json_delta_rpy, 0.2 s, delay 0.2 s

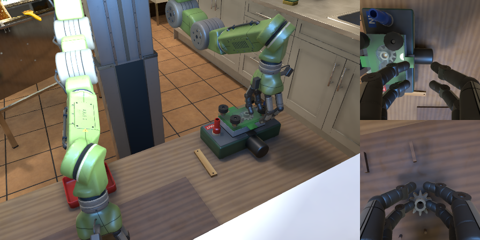R 714 -315 914, 37 -7 -93, -18 -98 0, 10, tips 18 -13 145, 18 13 145, -18 16 146, -18 -16 146. L 543 231 1024, 0 0 -100, 100 0 0, 34, tips 18 25 147, 18 -25 147, -18 -25 147, -18 25 147. Base. Camera 1061 -289 1548, -71 33 -61, 45 89 -3

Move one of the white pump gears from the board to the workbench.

{"right": {"position": {"x": 0.0, "y": -0.6, "z": 3.2}, "grip": 0.00, "thumb": {"thumb_x": 0.0, "thumb_y": -4.2, "thumb_z": 1.8}, "index": {"index_x": 0.0, "index_y": 5.9, "index_z": 2.7}, "middle": {"middle_x": 0.0, "middle_y": 5.5, "middle_z": 2.7}, "ring": {"ring_x": 0.0, "ring_y": -5.9, "ring_z": 2.7}}}
